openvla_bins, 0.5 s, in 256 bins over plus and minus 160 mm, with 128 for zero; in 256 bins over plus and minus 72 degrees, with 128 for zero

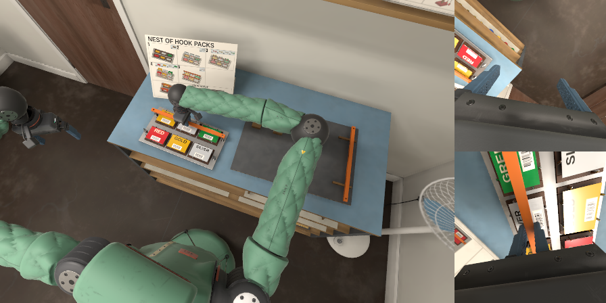R -189 -140 1058, -1 37 93, -38 86 -35, 15. L -583 -46 772, -2 37 93, -98 16 -8, 110. Base. Camera 1000, 2 -37 -93

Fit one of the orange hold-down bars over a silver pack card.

127 132 136 128 128 128 26 128 128 128 128 128 128 255 128 128 128
